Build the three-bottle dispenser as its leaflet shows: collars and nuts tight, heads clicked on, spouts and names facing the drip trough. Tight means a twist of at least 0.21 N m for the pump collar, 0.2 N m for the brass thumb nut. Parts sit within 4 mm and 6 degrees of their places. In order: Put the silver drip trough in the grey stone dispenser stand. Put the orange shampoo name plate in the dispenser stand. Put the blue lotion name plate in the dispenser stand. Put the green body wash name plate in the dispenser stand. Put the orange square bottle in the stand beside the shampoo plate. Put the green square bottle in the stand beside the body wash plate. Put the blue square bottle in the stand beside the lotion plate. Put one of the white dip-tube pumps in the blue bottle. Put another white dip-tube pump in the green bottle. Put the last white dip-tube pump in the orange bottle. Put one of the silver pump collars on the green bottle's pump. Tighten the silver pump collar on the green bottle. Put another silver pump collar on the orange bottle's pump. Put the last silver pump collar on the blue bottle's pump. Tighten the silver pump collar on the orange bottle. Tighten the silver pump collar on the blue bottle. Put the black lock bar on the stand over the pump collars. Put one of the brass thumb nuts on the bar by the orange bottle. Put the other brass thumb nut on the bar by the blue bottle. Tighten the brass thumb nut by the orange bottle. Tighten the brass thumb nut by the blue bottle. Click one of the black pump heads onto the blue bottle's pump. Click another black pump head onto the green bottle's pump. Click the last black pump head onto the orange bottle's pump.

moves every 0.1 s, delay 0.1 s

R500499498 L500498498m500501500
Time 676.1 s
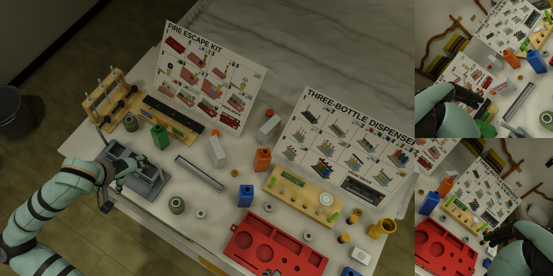C563 R529713261500600500569500572081t513490603i518589604m503590605e577662205 L452713329500600500430500428081t513510603i518411604m503410605e384714286

Lt500494501i500506501m500506500
L500497499t500489501i500511501m500512500
Lt500489501i500512501m500512500
Lt500488500i500511500m500512500
L500498498t500489500i500511500m500512500
Lt500488500i500511500m500512500
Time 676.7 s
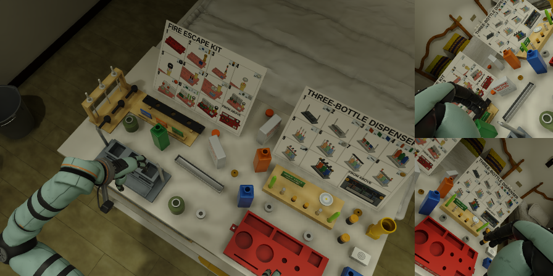C563 R529713261500600500569500572081t513490603i518589604m503590605e577662205 L452713329500600500430499428062t513498605i518424606m504424605e384714286

Lt500487500i500511500m500512500
Lt500489500i500512500m500512500
L500498498t500490500i500506500m500505500
L500497497t500497500i500506500m500505500
L500496497t500497500
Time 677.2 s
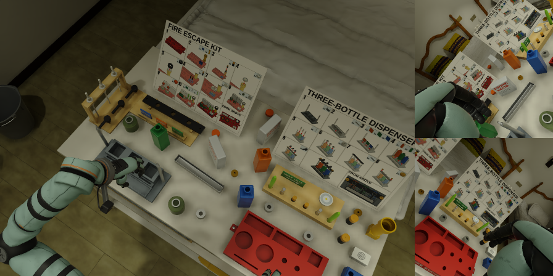C563 R529713261500600500569500572081t513490603i518589604m503590605e577662205 L452713329500600500430499428029t513482605i518441606m504441605e384714286

Lt500495499i500506499m500503499
L500498498t500499500i500501500m500501500
Lt500499500
Li500498500
L501499499
L503502501499499499500
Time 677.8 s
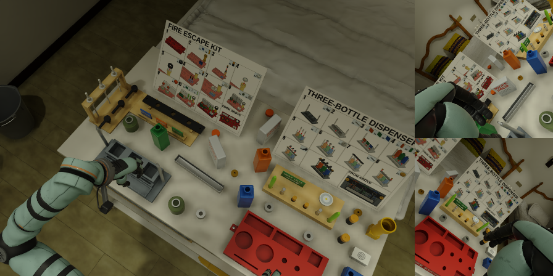C563 R529713261500600500569500572081t513490603i518589604m503590605e577662205 L452713329500600500430499428023t513478605i518444605m504443605e385714286

L506506505498498498500
L509511509498498498500e505506508
L513516512497497497500e507509511
L517520514496496496500e508509512
L520524516496496497500e509508513
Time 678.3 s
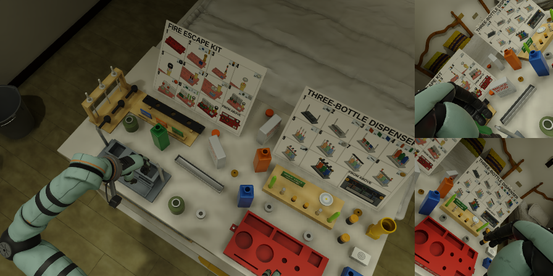C563 R529713261500600500569500572081t513490603i518589604m503590605e577662205 L457720334504600494434498425023t513478605i518443605m504443605e387717291

L522527518496496497500e511510515
L525531518496496497500e512512516
L500498498500500500500e499500499
Le494497493
hold
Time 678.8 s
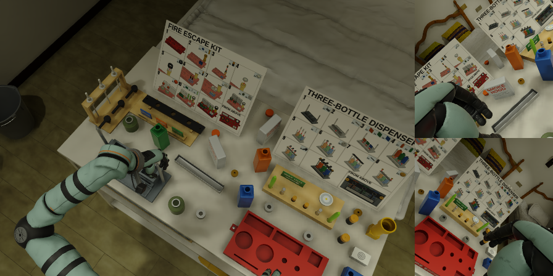C563 R530713261500600500569500572081t513490603i518589604m503590605e577662205 L464728340507599489437496423023t513478605i518443605m504443605e390719294

hold
hold
L502500501
L509506505502499501500
L517514511503499502500
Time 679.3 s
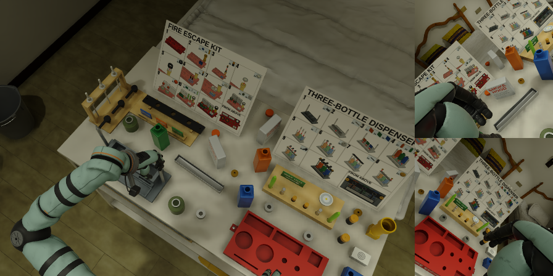C563 R529713261500600500569500572081t513490603i518589604m503590605e577662205 L464728340506599490437496423023t513478605i518443605m504443605e390718295

L523528516503499502500
L527540519503498501500
L528545520503499501500
L528548519503499501500
L527550518503499501500
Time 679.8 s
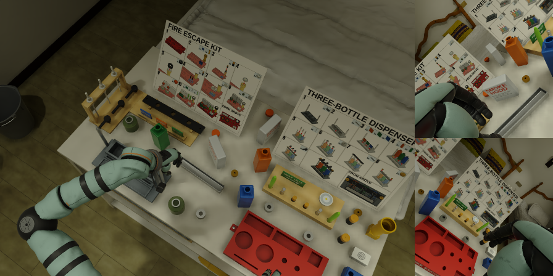C563 R529713261500600500569500572081t513490603i518589604m503590605e577662205 L478748350502600494439497421023t513478605i518443605m504443605e398710302

L524550517503499500500
L520549516504498500500e559446516
L517547514504498501500e565465517
L514541507
L508531502501500500500
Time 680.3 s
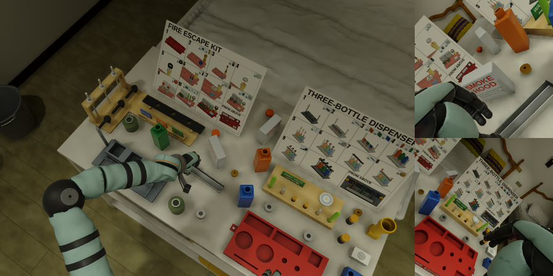C563 R529713261500600500569500572081t513490603i518589604m503590605e577662205 L489774359499600499441499419023t513478605i518443605m504443605e422689309

L503516500
L500504499501500499500
hold
hold
L501505498500501500500t500497500i500502500m500503500
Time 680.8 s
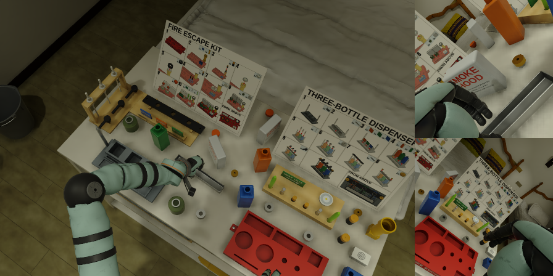C563 R529713261500600500569500572081t513490603i518589604m503590605e577662205 L491783361500600500441500419023t513478605i518443605m504443605e429691312

L501512498t500495500i500504500m500505500
L500514499501501500500t500495500i500504500m500505500
L499513499t500495500i500505500m500505500
L499511498t500495500i500505500m500505500
L500507498t500495500i500505500m500505500
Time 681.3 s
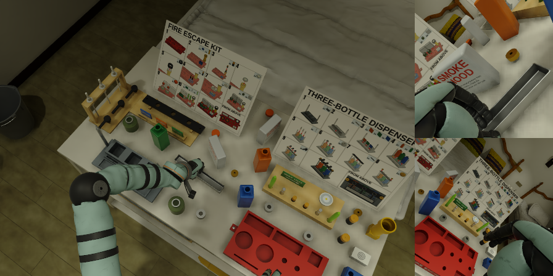C563 R529713261500600500569500572081t513490603i518589604m503590605e577662205 L491790360500600500440500420012t513473605i518448605m504449606e431696314

L500502499t500495500i500505500m500506500
Lt500495500i500505500m500505500
Lt500495500i500505500m500500499
Lt500499500i500505500m500501500
Lt500493497i500504498m500503498
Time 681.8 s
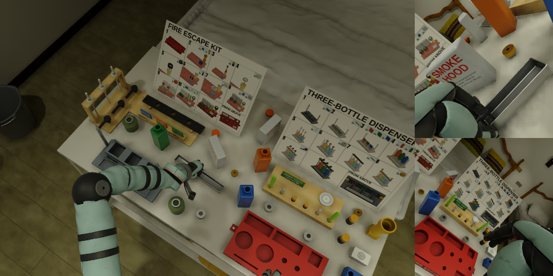C563 R529713261500600500569500572081t513490603i518589604m503590605e577662205 L491792360500600500440500420001t513467605i518454606m504454605e432696314

Lt501487494i499508496m500506498
Lt502482492i499510495m500507497
hold
L500496498i499510495m501507497
L500485498
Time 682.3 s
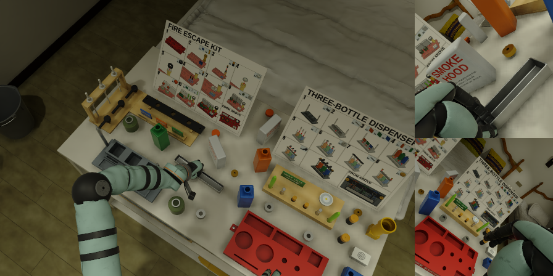C563 R529713261500600500569500572081t513490603i518589604m503590605e577662205 L491792360500600501440500420000t513466604i518456605m503455605e432696314

L500471498
L498455497501501500500
L494443494502502499500e470483483
L489438490e448506482
L486438484501502499500e436545486
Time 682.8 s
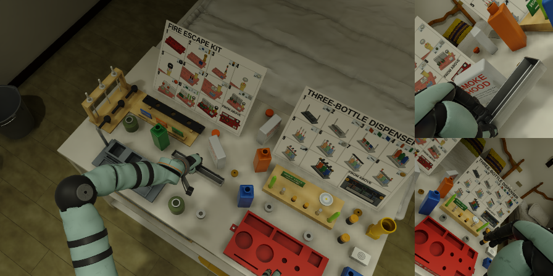C563 R530713261500600500569500572081t513490603i518589604m503590605e577662205 L490770359501600503439503421000t513466604i517455605m504456605e415691306

L482441477501504499500
L477446473501504500500
L471451469502504500500
L468458466503504499500
L470474470503504499500
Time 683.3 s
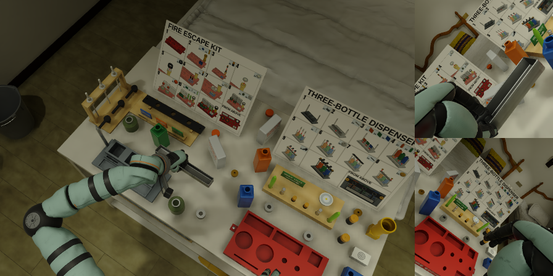C563 R529713261500600500569500572081t513490603i518589604m503590605e577662205 L477741346505600506433508426000t513465604i517455605m504456605e393723298

L475489476502504500500
L486496487501503500500
hold
L500498499
L500498498
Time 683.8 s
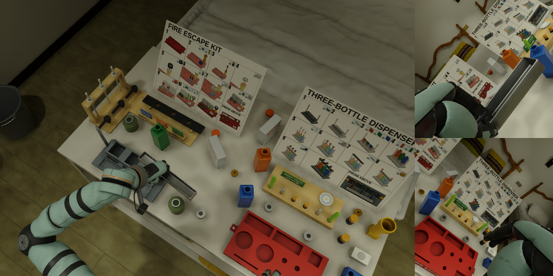C563 R529713261500600500569500572081t513490603i518589604m503590605e577662205 L469737338507599510430512430000t513465604i517455605m504456605e389730293

B500501501
B503509510
B507523526
B510537540
B513545549
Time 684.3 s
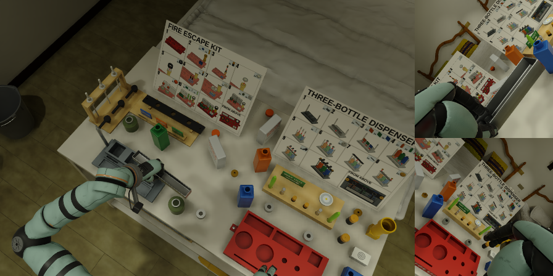C563 R526712265499600501567500575081t513490603i518589604m503590605e574662213 L462736340505599510433511427000t513465604i517455605m504456605e383729294

B513546551
B511540545
B508528531
B504512513
hold
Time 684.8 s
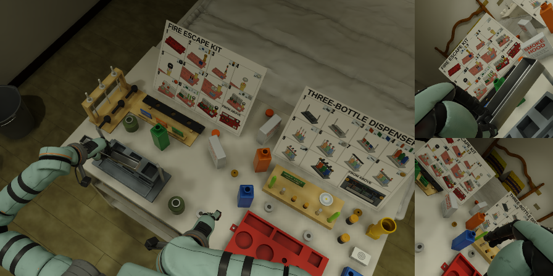C563 R497713294501600499553500585081t513490603i518589604m503590605e557662248 L421738358505599510446511416000t513465604i517455605m504456605e354729295

hold
hold
hold
Lt501485494
hold
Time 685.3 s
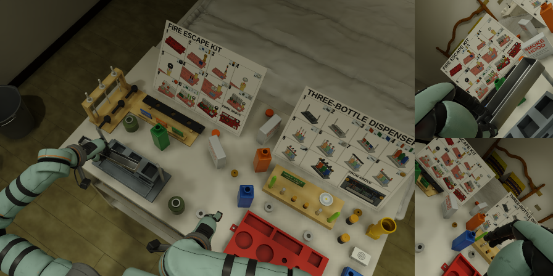C563 R499713293500600500553500585081t513490603i518589604m503590605e556662248 L423737356504599510446511417000t513465604i517455605m504456605e355730295

hold
hold
hold
L500515499
L500534499
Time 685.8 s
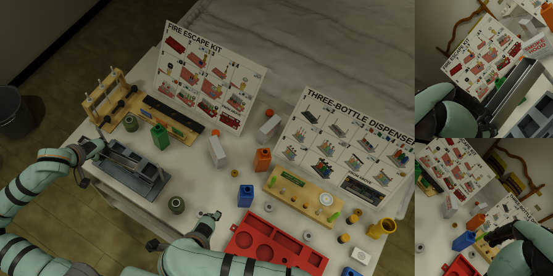C563 R499713293500600500553500585081t513490603i518589604m503590605e556662248 L423738356504599510446511417000t513466604i517455605m504456605e354731295

L501549499
L502558498
L503561498e506543484
L503559498e510544484
L502549498e510535485
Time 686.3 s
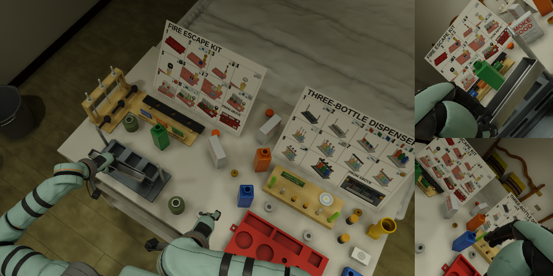C563 R499713293500600500553500585081t513490603i518589604m503590605e557663248 L424769356504599510446511417000t513466604i517455605m504456605e356752286

L501535498e509525488
L501518498
hold
hold
hold
